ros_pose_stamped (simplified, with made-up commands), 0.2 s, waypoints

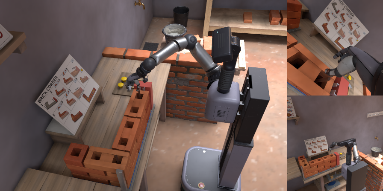R 555 12 312, 2 15 -99, 100 1 2, 27, tips 13 12 105, 13 66 106, 5 36 63, -8 34 56. Base. Camera 179 996 1344, 21 -66 -72, -97 -23 -7
pose: {position: {x: 0.5548, y: 0.0115, z: 0.3116}, orientation: {x: -0.702, y: -0.708, z: -0.059, w: 0.048}}
gripper: {position: 0.0267}
thumb: {thumb_x: 0.0130, thumb_y: 0.0119, thumb_z: 0.1047}
index: {index_x: 0.0131, index_y: 0.0661, index_z: 0.1055}
middle: {middle_x: 0.0049, middle_y: 0.0362, middle_z: 0.0629}
ring: {ring_x: -0.0085, ring_y: 0.0338, ring_z: 0.0558}
base: {forward: 0.0000, left: 0.0000, turn_left: 0.000}

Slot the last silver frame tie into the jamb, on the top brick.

pose: {position: {x: 0.5999, y: -0.0410, z: 0.2881}, orientation: {x: -0.704, y: -0.710, z: -0.028, w: 0.014}}
gripper: {position: 0.0231}
thumb: {thumb_x: 0.0130, thumb_y: 0.0144, thumb_z: 0.1047}
index: {index_x: 0.0131, index_y: 0.0631, index_z: 0.1054}
middle: {middle_x: 0.0050, middle_y: 0.0368, middle_z: 0.0630}
ring: {ring_x: -0.0079, ring_y: 0.0342, ring_z: 0.0556}
base: {forward: -0.0001, left: -0.0002, turn_left: 0.000}
